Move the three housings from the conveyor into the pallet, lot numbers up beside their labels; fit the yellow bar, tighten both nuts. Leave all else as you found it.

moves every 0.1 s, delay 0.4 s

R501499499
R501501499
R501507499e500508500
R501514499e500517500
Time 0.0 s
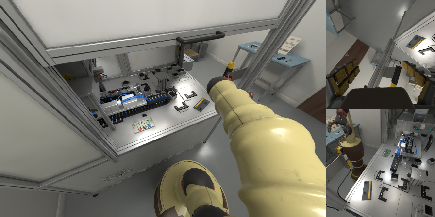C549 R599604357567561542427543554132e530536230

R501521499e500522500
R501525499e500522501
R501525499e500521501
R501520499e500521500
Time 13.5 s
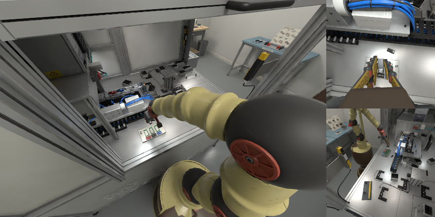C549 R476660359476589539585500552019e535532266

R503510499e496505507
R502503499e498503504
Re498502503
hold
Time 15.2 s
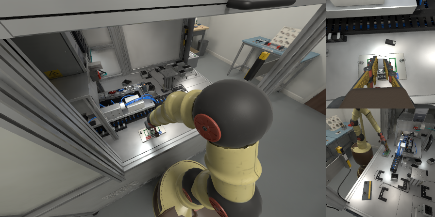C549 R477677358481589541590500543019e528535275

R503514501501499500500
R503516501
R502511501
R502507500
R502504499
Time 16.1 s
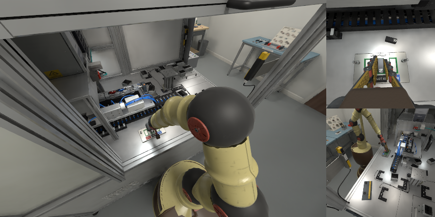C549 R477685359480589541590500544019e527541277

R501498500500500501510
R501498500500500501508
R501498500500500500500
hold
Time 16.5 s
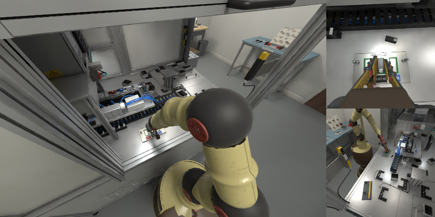C549 R477685359480589541590499544019e527541277

hold
hold
hold
hold
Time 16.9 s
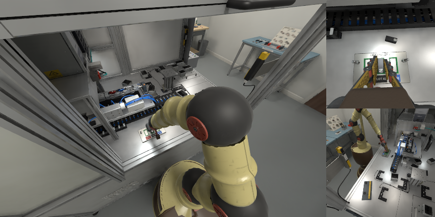C549 R477685359480589541590500544026e527540278

R501487499
R501474499500499500509
R500467501500497500500
R500466502500494500500
R500466503500492501500
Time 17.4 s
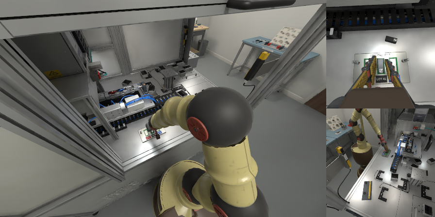C549 R477683359480589541590500544027e527539277

R500465504500490501500
R499463504501488501500
R497461504501487501500
R496456506501485501500
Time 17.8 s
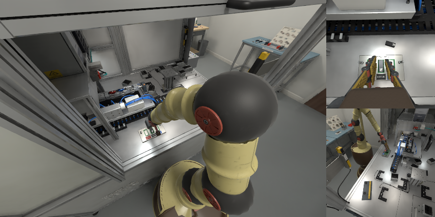C549 R477669359477589540586500551032e530529273

R494452509501483501500
R492453511501482501500
R489456513501481501500
R484461517500481501500
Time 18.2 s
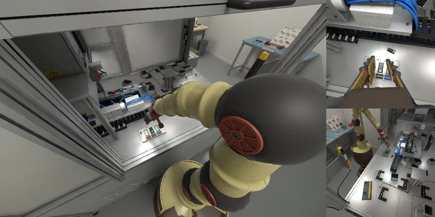C549 R476655361469588536576500564036e536528264

R480466520500482501500
R476472524500482501500
R472477527500482501500
R468483530500482501500
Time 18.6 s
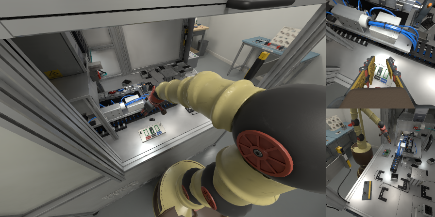C549 R470634368458587526553500585036e536527264

R466487532501482500500
R466489533501482500500
R468490533500482500500
R471492533500482500500
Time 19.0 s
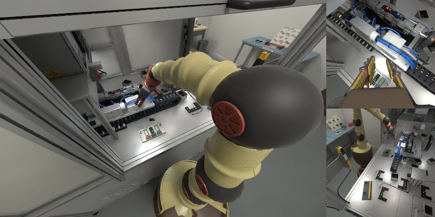C549 R459625377453587515531500595036e530529279

R473493534501482500500
R474494533501482500500
R476495533500482500500
R477496533500482500500
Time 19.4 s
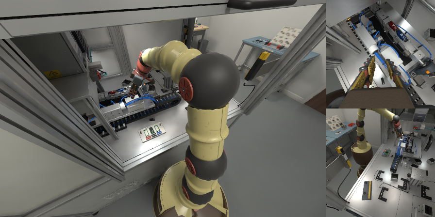C549 R443620393452588500501500600036e520535300

R477498533501483499500
R475504529501484499500
R474510521500487500500
R479515510500493500500
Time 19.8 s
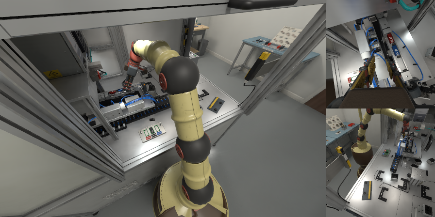C549 R432618407455588487473500596036e510549321

R487514501501498501500
R494508496501500501500
R498504496
R500502499
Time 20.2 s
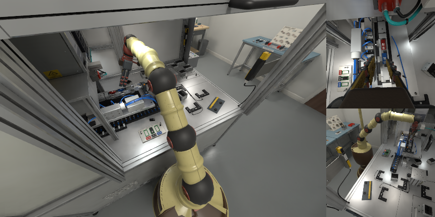C549 R423621416460589479455501589036e499568337

hold
hold
hold
hold
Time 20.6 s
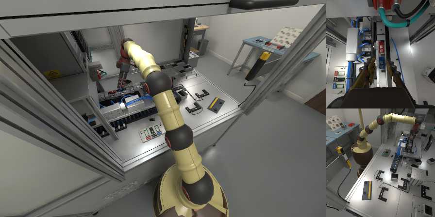C549 R419625416460589479454500589036e498568337

hold
R502498498
hold
hold
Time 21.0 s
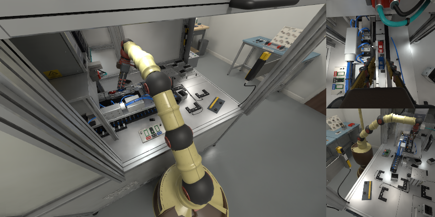C549 R419625416460589480455500589036e498568337

hold
hold
hold
hold
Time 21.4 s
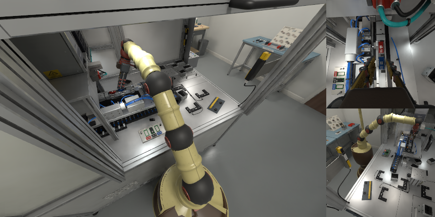C549 R419625416460589480455500589036e498568337

R499505498500500500495
R496511498
R496513499
R498510499
R500507499
R501503498
R502500498
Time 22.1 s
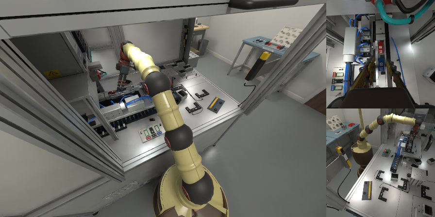C549 R418629415460589479455500589032e497569337

hold
hold
R502498499500500501469
hold
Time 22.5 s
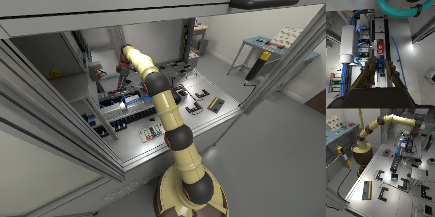C549 R417632415460589479455500589031e497569337

hold
hold
hold
hold
hold
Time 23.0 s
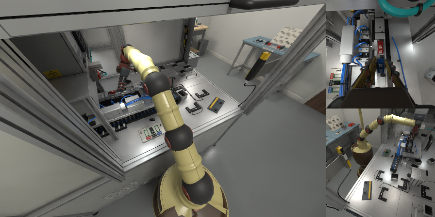C549 R417632415459589479455500589028e497568337

hold
hold
hold
R502493500
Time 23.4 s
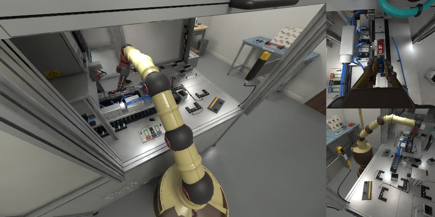C549 R417632415459589479455500589019e497568337

R504487500
R509480500
R516475499
R526473493500505500500
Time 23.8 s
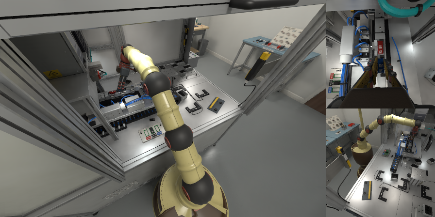C549 R417630415459589480455500589019e497568337

R534475484500510501500
R535484474500514501500
R533494470500516501500
R530502468499518501500
